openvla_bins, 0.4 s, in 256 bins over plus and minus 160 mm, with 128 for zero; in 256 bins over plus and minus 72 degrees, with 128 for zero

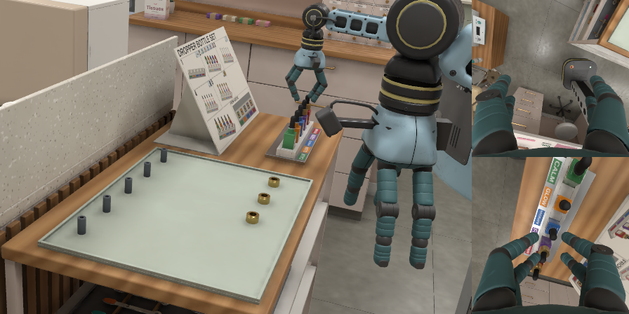R 192 -175 1684, -11 92 38, -99 -6 -13, 32, tips 19 -24 131, 19 24 131, -19 24 131, -19 -24 131. L 160 72 658, -10 92 37, -6 -38 92, 112, tips 19 66 131, 19 -66 131, -19 -66 131, -19 66 131. Base. Camera 1459, 10 -92 -38

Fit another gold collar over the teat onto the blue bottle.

109 151 67 136 57 99 73 128 128 128 128 128 128 128 128 128 128 128 128 128 128 128 128 128 128 255 128 128 128 128 128 128 128 128 128 128 128 128 128 128 128
